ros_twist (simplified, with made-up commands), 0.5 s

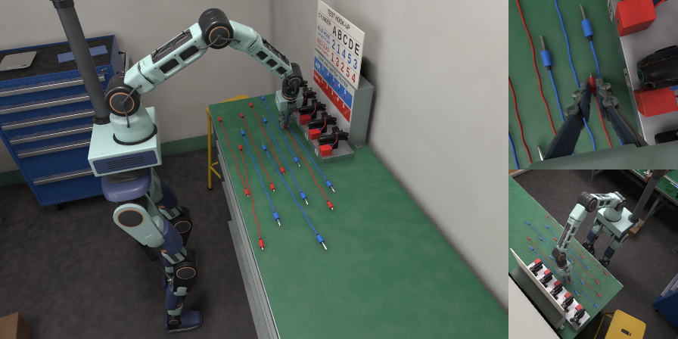R 611 146 887, 0 34 -94, 100 1 0, 11. Base. Camera 218 -1159 1772, 14 76 -64, 97 -23 -6

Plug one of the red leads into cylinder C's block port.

twist: {linear: {x: 0.000, y: 0.018, z: 0.050}, angular: {x: 0.00, y: 0.00, z: -0.09}}
gripper: {position: 0.000}
cmd_vel: {linear: {x: 0.000, y: 0.000}, angular: {z: 0.000}}
